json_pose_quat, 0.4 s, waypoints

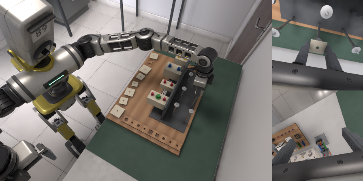R 420 -240 370, 0 0 -100, 0 100 0, 110. L 596 438 197, 17 4 -98, -23 97 0, 35. Base. Camera 671 -102 877, -37 41 -83, 74 67 0
{"right": {"position": [0.420, -0.240, 0.370], "rotation": [0.000, 0.000, 1.000, 0.000], "gripper": 0.110}, "left": {"position": [0.596, 0.438, 0.197], "rotation": [0.087, -0.118, 0.989, 0.009], "gripper": 0.035}, "base": [0.000, 0.000, 0.000]}

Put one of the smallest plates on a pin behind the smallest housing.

{"right": {"position": [0.420, -0.239, 0.370]}, "left": {"position": [0.596, 0.438, 0.181], "gripper": 0.028}}
